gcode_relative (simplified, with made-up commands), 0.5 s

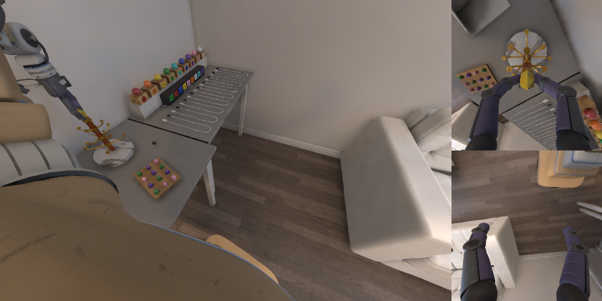R 340 -375 302, 0 0 -100, 0 100 0, 126, tips 0 -74 146, 0 74 147. L 195 751 236, 0 0 -100, 39 92 0, 17, tips 0 18 146, 0 -16 146. Base. Head 32 50. Camera 88 43 585, 54 34 -77, 53 -85 0

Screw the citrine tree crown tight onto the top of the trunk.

T1 G91 G1 X-0.3 Y0.0 Z0.1
T2 G91 G1 X-0.8 Y-0.1 Z-0.3 A0.0 B0.0 C0.0 S40.9
T2 M100 (thumb) 0.0 17.1 1.7
T2 M100 (index) 0.0 -17.1 2.3
